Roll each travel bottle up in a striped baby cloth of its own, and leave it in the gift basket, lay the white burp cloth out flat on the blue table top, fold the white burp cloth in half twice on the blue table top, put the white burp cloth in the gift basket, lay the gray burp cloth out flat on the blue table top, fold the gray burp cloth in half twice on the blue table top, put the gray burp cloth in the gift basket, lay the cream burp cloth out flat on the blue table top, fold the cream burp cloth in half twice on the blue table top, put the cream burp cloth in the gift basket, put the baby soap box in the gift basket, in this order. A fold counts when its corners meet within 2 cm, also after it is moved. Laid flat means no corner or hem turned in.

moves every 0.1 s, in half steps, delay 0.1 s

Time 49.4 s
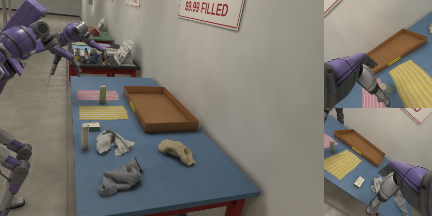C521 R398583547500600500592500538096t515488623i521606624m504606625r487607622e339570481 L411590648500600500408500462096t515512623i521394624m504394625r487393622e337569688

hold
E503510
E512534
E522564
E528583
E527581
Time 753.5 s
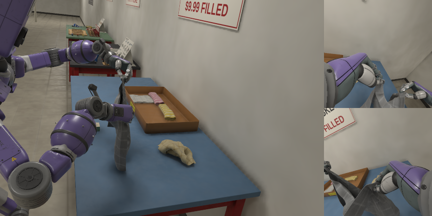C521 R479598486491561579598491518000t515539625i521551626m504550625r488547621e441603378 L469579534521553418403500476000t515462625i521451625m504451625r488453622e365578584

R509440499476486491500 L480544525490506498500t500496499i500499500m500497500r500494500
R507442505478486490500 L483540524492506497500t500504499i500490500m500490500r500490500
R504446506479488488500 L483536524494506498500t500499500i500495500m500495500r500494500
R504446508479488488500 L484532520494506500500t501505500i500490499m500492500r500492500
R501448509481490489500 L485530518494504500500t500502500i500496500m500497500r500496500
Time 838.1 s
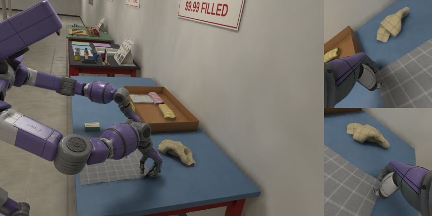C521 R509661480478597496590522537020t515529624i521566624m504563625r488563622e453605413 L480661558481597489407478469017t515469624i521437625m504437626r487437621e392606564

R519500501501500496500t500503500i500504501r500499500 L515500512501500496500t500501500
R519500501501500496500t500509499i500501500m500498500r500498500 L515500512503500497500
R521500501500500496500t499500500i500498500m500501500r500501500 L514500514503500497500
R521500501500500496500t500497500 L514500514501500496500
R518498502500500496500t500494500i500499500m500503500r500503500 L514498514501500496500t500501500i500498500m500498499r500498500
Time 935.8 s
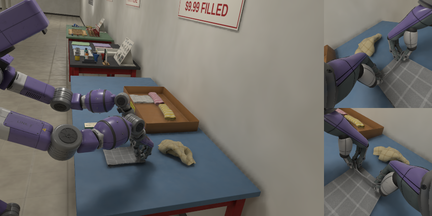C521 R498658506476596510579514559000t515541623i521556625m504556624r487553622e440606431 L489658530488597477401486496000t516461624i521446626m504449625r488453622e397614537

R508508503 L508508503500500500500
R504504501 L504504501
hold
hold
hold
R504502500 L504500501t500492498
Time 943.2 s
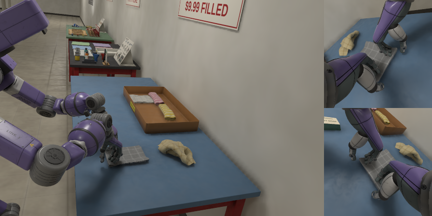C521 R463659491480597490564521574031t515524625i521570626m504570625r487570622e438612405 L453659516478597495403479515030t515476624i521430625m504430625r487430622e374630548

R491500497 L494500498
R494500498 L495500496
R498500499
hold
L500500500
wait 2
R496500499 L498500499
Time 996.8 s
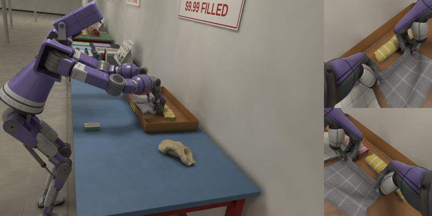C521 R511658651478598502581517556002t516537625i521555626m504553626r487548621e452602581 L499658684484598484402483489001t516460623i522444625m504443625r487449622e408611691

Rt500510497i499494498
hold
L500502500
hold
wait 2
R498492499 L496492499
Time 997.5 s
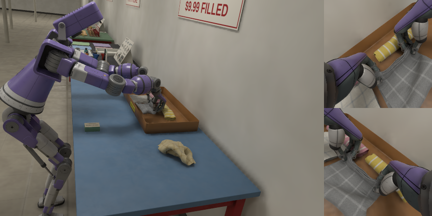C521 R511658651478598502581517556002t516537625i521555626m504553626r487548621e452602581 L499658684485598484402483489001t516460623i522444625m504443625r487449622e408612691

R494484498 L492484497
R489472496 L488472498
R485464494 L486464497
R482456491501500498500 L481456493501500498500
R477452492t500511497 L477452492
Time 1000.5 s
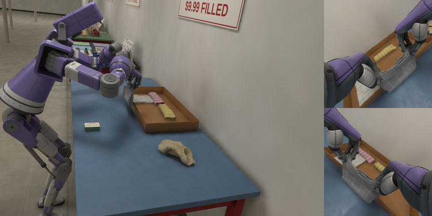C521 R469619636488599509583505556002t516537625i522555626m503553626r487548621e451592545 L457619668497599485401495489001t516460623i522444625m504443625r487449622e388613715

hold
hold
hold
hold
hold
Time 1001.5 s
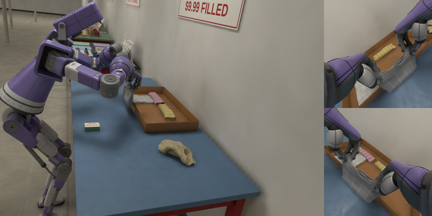C521 R469619636488599508583506556002t516537625i522555626m503553626r487548621e451592545 L457619668496599486401495489001t516460623i522444625m504443625r487449622e388613715

hold
hold
hold
hold
hold
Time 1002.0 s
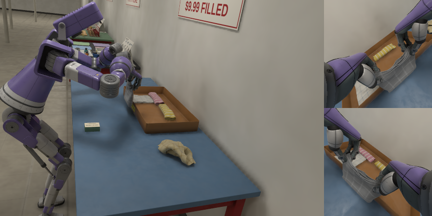C521 R469619636488599508583506556002t516537625i522555626m503553626r487548621e451592545 L457619668496599486401495489001t516460623i522444625m504443625r487449622e388613715

hold
hold
R502504501 L502504501
R506510502499500502500 L506510502501500503500
R511516504499500504500 L511518504500500506500
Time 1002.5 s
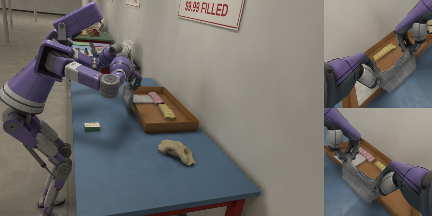C521 R470621636487599508583506556002t516537625i522555626m503553626r487548621e451593545 L458621669495599486401493489001t516460623i522444625m504443625r487449622e388613714

R517520506496500505500 L517520506500500506500
R524518511496500505500 L526518510500500506500
R531514514495500507500 L532512512500500506500
R536510513495500507500e508492524 L536508513499500508500
R538506514496500505500 L538506514
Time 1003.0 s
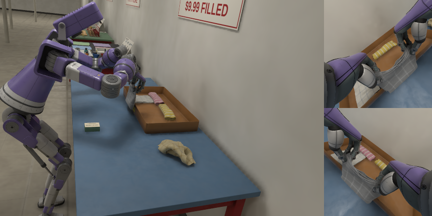C521 R476625639482598504582513556002t516537625i522554626m503553626r487548621e453593550 L464624671489598485401487489001t516460623i522444625m504443625r487449622e392612712

R538504514497500503500 L538506514498500506500
R536506513499500504500 L535506515
R536508513499500504500 L536506513500500504500
R536510513497500503500 L536510513500500504500
R534514512497500503500 L534514512500500504500
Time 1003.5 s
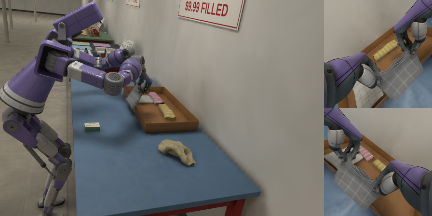C521 R486626642478598502582517555002t516537625i522554626m503552626r487548621e454593557 L474626675484597484402482490001t516460623i522444625m504443625r487449622e397609709

R532520512 L532520512
R528524510499500502500 L530522511499500502500
R527528508 L528526510499500502500
R524528509499500502500 L524530509
R524530509497500501500 L523530508502498501500
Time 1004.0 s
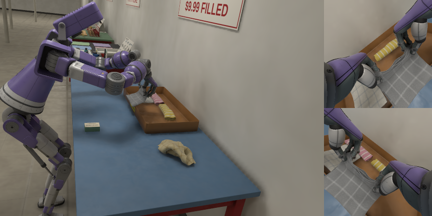C521 R493632645476597501581520555002t516537625i522554626m503552626r487548621e455594563 L482632677482597484403480490001t516460623i522444625m504443625r487449622e401609705

R523530508 L523532508
R523532508 L523530508500500500500
R521532506 L521532508
R519532507 L519532507
R517532506 L517534506
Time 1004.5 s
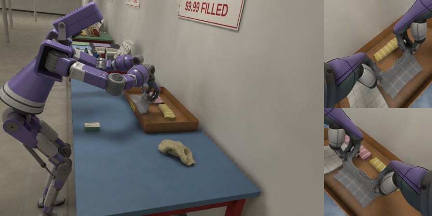C521 R499641647475597500581521555002t516537625i522554626m503552626r487548621e454597568 L487641679481597484403479489001t516460623i522444625m504443625r487449622e403610702

R517534506 L517534506
R517534506 L517534506
R519534507 L518532509
R521532508 L520532509
R523530508 L523530508
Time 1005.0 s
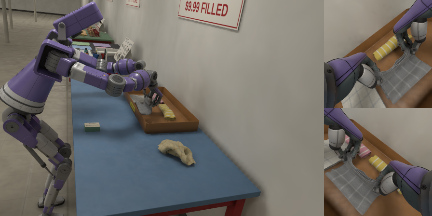C521 R504650649475597500581521555002t516537625i522554626m503552626r487548621e453600574 L492650681481597484403479489001t516460623i522444625m504443625r487449622e405611698

R523528508501500498500 L523528508501500498500
R523528508503500497500 L523526508501500496500
R523524508 L522524510501500496500
R521518508501500496500 L521520508501500496500
R517512506501500496500 L515514506
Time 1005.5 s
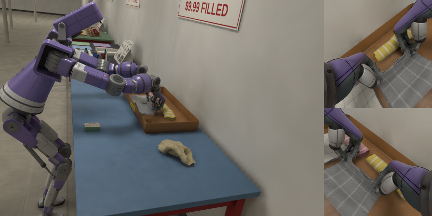C521 R510656651477597501581519555002t516537625i522554626m503552626r487548621e452602580 L498656683483597484402481489001t516460623i522444625m504443625r487449622e408609694

R511510504 L511510506501500498500
hold
R502502501 L502502501
hold
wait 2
R499492497 L498492499
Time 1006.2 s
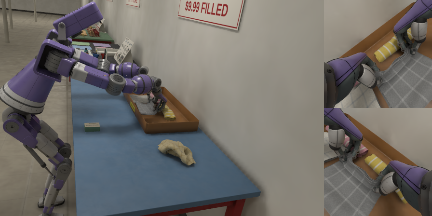C521 R511658652478597502581518555002t516537625i522554626m503553626r487548621e452602582 L499658684484597485402482489001t516460623i522444625m504443625r487449622e409609692

R495484496501500498500e507490481 L494484498501500498500
R491472497 L489472496
R485464494 L485464494
R481456493 L482456496499500497500
R479450492501500498500 L479450492e485496529
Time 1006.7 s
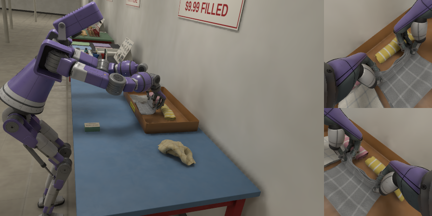C521 R508649650479598502582516555002t516537625i522554626m503552626r487548621e453599576 L496649683486598485402484489001t516460623i522444625m504443625r487449622e406610697

R476448491t500512496i499493497 L476450491e483494528
R474448488503500499500t500511497 L474450490501500498500e487494525
R473450488503500499500 L472450490
R472452490501500498500t500513496m501495498 L470452489501500498500
R470452489501500498500t500512496 L470452489499500497500
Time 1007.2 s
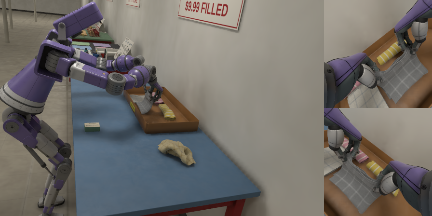C521 R502637648481598504582514555002t516537625i521555626m504553626r487548621e455596567 L490637680488598485402486489001t516460623i522444625m504443625r487449622e402608703

R470450489503500497500t500510497i499493498 L468450488500500496500
R469452486503500497500 L469452486
R469452486 L471454487501500498500
R470452489501500496500t500511497 L472452490500500496500
R472450490503498497500e502476477 L471450492500500496500
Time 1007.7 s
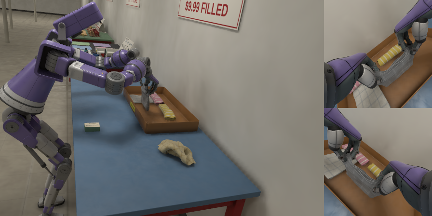C521 R494624645484599506583510555002t516537625i521555626m504552626r487548621e455592559 L482624677492599485401490489001t516460623i522444625m504443625r487449622e399607708

R472450490503498497500 L472448490500502496500
R473450488503500497500 L473448488502502494500
R468454488504500495500i500492497 L468452488502500494500
R462460486504500495500 L462460486500500494500
R455476483502500494500 L456478482500500494500
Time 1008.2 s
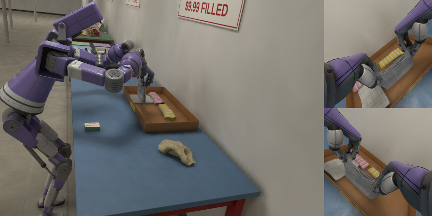C521 R485612642489599509583504556002t516537625i522555626m504553627r487548621e454587553 L473611674498599486401496489001t516460623i522444625m504443625r487449622e397605711

R450492479502500494500 L449494481500500496500
R446502478503500497500 L444502479500500496500
R448506479503500499500 L446506478e476512514
R461520485 L461520484
R476536491497500503500 L477538492500500504500
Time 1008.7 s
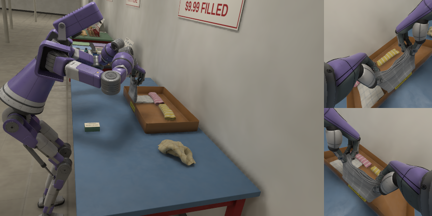C521 R473612637492599512583500556002t516537625i522555626m504553627r487548621e452589545 L461612669502599486401500489001t516460623i522444625m504443625r487449622e391609714

R489552496495500509500 L491552497498500510500
R500554500494498511500 L501552498498500512500
R518544509491498512500e505508517 L519544505498500516500
R537530516491500514500e510496531 L538530514498500516500
R551518519491500514500t500512496m500494497 L551518519498502516500
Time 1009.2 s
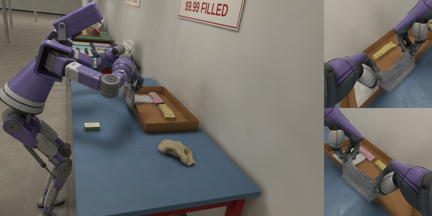C521 R475624637483598505582511556002t516537625i522555626m504553627r487548621e452592548 L463624670490598485401488489001t516460623i522444625m504443625r487449622e391612712

R556512521491500512500t500511496 L556512521499500515500
R554514520492500510500t500512496 L554512520500500511500
R551518519495500509500 L551518519499500508500
R547528517495500507500t500514495i499491497m501494497 L547528517499500508500
R543536516496502505500t500516495m501493497 L543536516500500506500
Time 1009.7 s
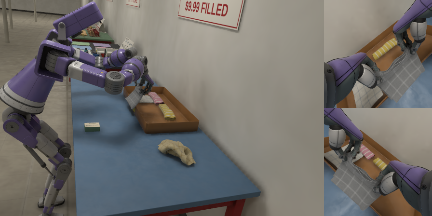C521 R488628642473596499580523555001t516537625i522554626m504552626r487548621e455592560 L476628675479596484403477490001t516460623i522444625m504443625r487449622e400608707

R538542514497502503500t500514495m501494497 L538542514500500504500
R533546510497500501500t500516495 L532546512500500504500
R525550507497500501500t500515495i499492497 L524550509
R521554506499500502500t500513496i499493497 L521552508499500502500
R517558506499500502500t500512497m500495498 L517556506
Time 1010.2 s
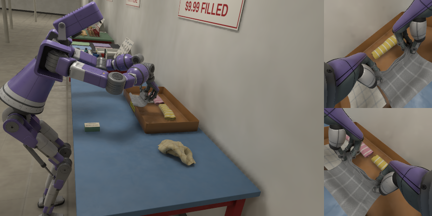C521 R496641645470595497580527554001t516537625i522554626m504552626r487548621e454596568 L484641678474595483404473490001t516460623i522444625m504443625r487449622e403609702

R515556506t500513496 L515556506
R513550505t500512497i499493498 L513552505
R512542502 L511542504
R508530501 L508530501
R506524500t500512496i499492497m500494497e500502504 L506524500
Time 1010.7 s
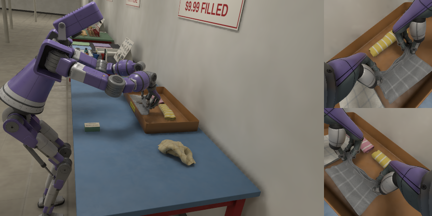C521 R499653646470595496579528554002t516537626i521555626m504552627r487548621e453601572 L487653679474595483404472490001t516460623i522444625m504443625r487449622e404612698

R504510501 L504512501
hold
hold
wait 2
R503502499 L502500501
R504502500 L504500501
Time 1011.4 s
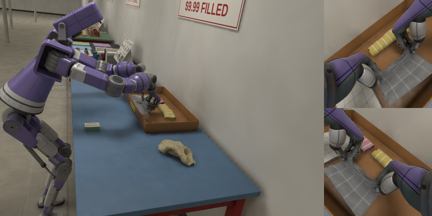C521 R500655646470595496580527554001t516537625i521554626m503552627r487548621e453601572 L488655679475595483404473490001t516460623i522444625m504443625r487449622e404612698

R506502502501502498500 L508502503501500498500
R508502503501502496500 L509504503501502496500
R509504503503502497500 L513504505501502496500
R511504504503502497500 L515504506500502496500
R513504505501504496500 L515504506500504496500
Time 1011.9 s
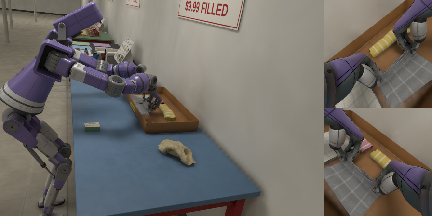C521 R502655647472596498581525553001t516537625i521554626m503552627r487548621e453601573 L491655680477596484404475491001t516460623i522444625m504443625r487449622e405612697

R513504505502504494500 L515504506500504494500
R514506503 L515504506
R512506502503502497500 L517504506501502496500
R513504505503502497500 L517504506501502496500
R514504503501502496500 L515504506501502496500
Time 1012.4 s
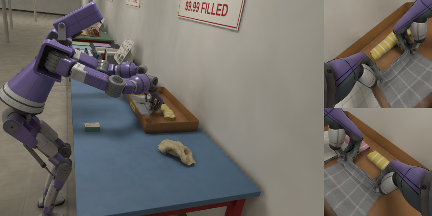C521 R506657648475597501583521551001t516537625i521554626m503552627r487548621e453602574 L495657681480597485402479493001t516460623i522444625m504443625r487449622e407610695

R512504502501502498500 L513504505501502498500
R510502502501502498500 L511504504499502497500
R508502503 L509504503
R506502502 L506502502
R504502501501500498500
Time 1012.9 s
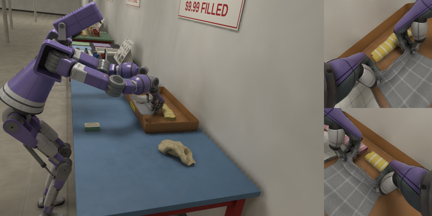C521 R508657649476597502584519551001t516537625i521555626m503552627r487548621e453602576 L498657682481597485402480495001t516460623i522444625m504443625r487449622e409609693

hold
R501500498
hold
hold
L502502501
R502500501 L504502501
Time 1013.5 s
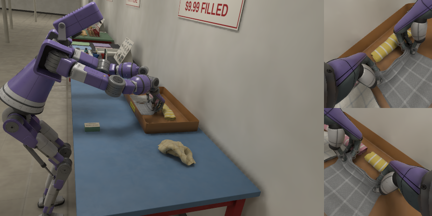C521 R508657649477597502584519551001t516537625i521555626m503552627r487548621e453602576 L498658682482597485402481495001t516460623i522444625m504443625r487449622e409609693

R504502501 L504500501501502498500
R504502501 L506500502
R506502502501502498500 L505502504
R506502500 L508502503501500498500
R506502500 L506504502
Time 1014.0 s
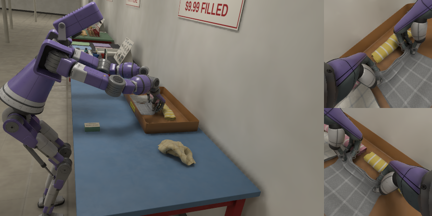C521 R509658649478597503585518550001t516537625i521555626m503552627r487548621e452602577 L500658683483597485402482495001t516460623i522444625m504443625r487449622e410608692

R506502502 L506502502
R504500501501500498500 L503502503
R502500501 L504500501
hold
L500500500
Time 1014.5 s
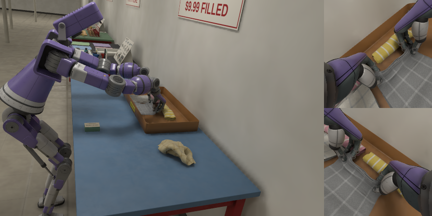C521 R510658650478598503585517550001t516537625i521555626m503552627r487548621e452602578 L501658683483597485402482495001t516460623i522444625m504443625r487449622e411607691

hold
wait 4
R500502500
hold
hold
hold
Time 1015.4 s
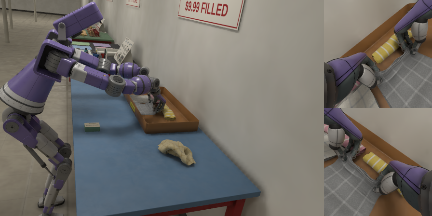C521 R510658650478598503585517550001t516537625i521555626m503552627r487548621e452602578 L500658683483597485402482495001t516460623i522444625m504443625r487449622e410607691

R501502503t500511497i500493498m501495498 L504500500t501489496i499509497m500504498r500499500
Rt500508497i500495498m501498498r500503500 L510498497501500498500t500496499i499503499m500501500r500496500
R503502503503500497500t499499499i500503499m500506499r500511501 L511498498500500494500t499504501i499497500m500497500r500491500
R504502501505500491500t499502499i500500499m500502499r500507500 L506500500500500489500t499506501i499496500m500497500
R504502501506500489500t499497499i500505499m500507499r500509500 L504502501500498489500t500510501i500494500m500494500r500492500
R504500501506500489500t499493499i500508499m500507499r500508500 L504500501500498487500m500496500
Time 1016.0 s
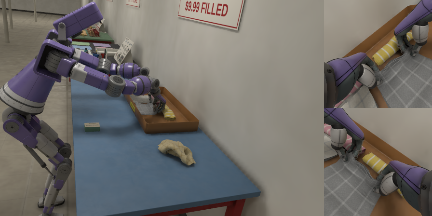C521 R511659650482598506586513550004t515537625i521556626m504556626r487556622e452603576 L502658683488598486401487495009t515464624i521441625m504440625r487441622e409609691

R504500501507500488500t500492500 L504500500501498485500t500503500
R504500501507500486500t500497500i500502500m500501500r500502500 L504500501502498484500
R504498501508500484500t500499501i500500501m500501501r500501500 L504498501502500482500e478518520
R504498500508500484500 L504498501502500482500
R504498500508500484500m500501500 L504498501502500482500
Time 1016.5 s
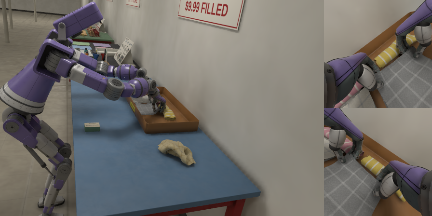C521 R513658651496599513586497551018t515530625i521563625m504563626r487563622e451606570 L504658683504599487400503494017t515469624i521437625m504437625r487437622e404614696

R504500500508500484500 L504500501502500484500
R504500501508500484500 L504498501502500484500
R506496502507500486500t500500499 L504498501502500484500
R505492504507500488500 L506492502501500485500
R508488503506500489500 L508488503502500488500
